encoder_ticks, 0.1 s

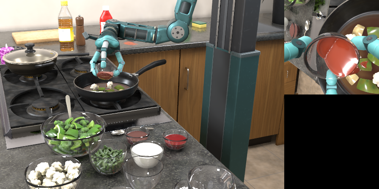R joints 32 7 91 86 -89 98, 486 3 134, 39 61 -69, -38 -58 -72, 65, tips 0 -41 152, 35 20 152, -36 21 152. Torso joints 845. Base. Camera 1029 1269 582, -45 -81 -37, -88 48 1
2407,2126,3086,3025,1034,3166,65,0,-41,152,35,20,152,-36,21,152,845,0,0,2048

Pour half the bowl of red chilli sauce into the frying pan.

2373,2130,3137,2937,1044,3229,50,0,-27,149,18,10,147,-19,11,147,845,0,0,2048
